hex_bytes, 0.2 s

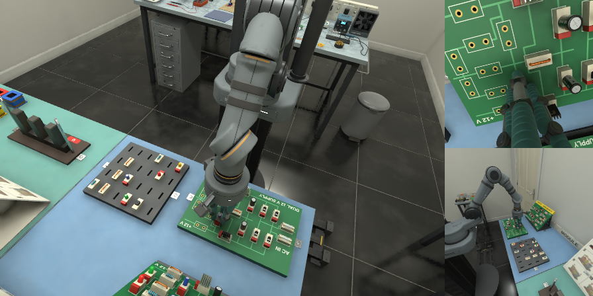R 52 632 324, 0 100 0, 99 0 11, 20. Base. Camera 1466, 7 73 68, 100 -9 0

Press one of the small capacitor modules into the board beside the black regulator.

800800800800800800BBF800800800
